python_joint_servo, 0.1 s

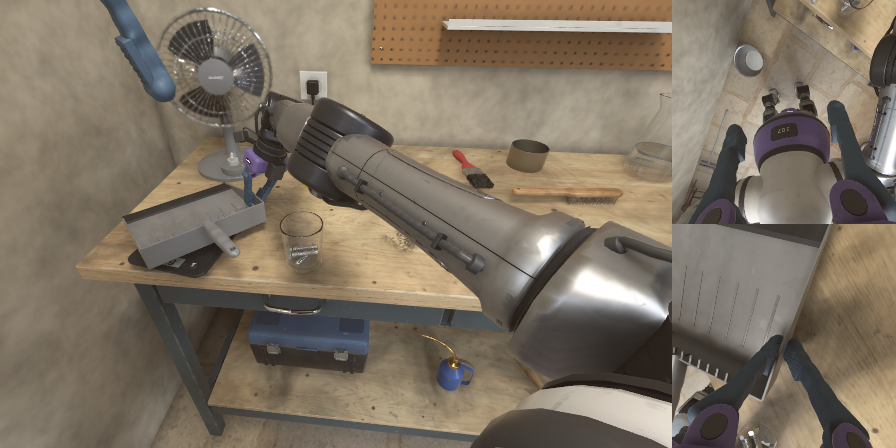R joints 92 1 125 26 80 73 150, 725 -319 52, 23 31 -92, 7 -95 -31, 3. L joints 142 -1 -101 72 -38 98 -109, 373 -56 408, 0 0 -100, 0 -100 0, 100. Torso joints 264. Camera 108 -55 468, 62 -50 -60, -63 -78 0
right.servo_j([1.613, 0.011, 2.182, 0.458, 1.398, 1.281, 2.615])
right.gripper.move(0.003)
left.servo_j([2.475, -0.009, -1.757, 1.249, -0.659, 1.704, -1.907])
left.gripper.move(0.100)
torso.move(0.264)

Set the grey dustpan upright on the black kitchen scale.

right.servo_j([1.596, 0.020, 2.188, 0.445, 1.406, 1.271, 2.609])
right.gripper.move(0.000)
